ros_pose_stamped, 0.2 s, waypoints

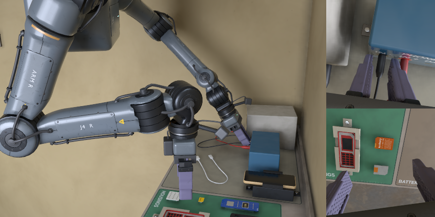R 247 -204 184, 1 1 -100, -2 -100 -1, 94. L 528 322 53, 52 -17 -83, -30 -95 0, 26. Base. Camera 188 -970 623, 2 95 -31, 100 -3 -3
right_pose: {position: {x: 0.2472, y: -0.2039, z: 0.1838}, orientation: {x: -1.000, y: 0.010, z: -0.004, w: 0.003}}
right_gripper: {position: 0.0940}
left_pose: {position: {x: 0.5279, y: 0.3216, z: 0.0534}, orientation: {x: 0.947, y: -0.143, z: 0.284, w: 0.046}}
left_gripper: {position: 0.0259}
base: {forward: 0.0000, left: 0.0000, turn_left: 0.000}

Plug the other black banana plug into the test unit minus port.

left_pose: {position: {x: 0.5279, y: 0.3215, z: 0.0536}, orientation: {x: 0.947, y: -0.143, z: 0.284, w: 0.046}}
left_gripper: {position: 0.0260}
base: {forward: 0.0001, left: -0.0001, turn_left: 0.000}
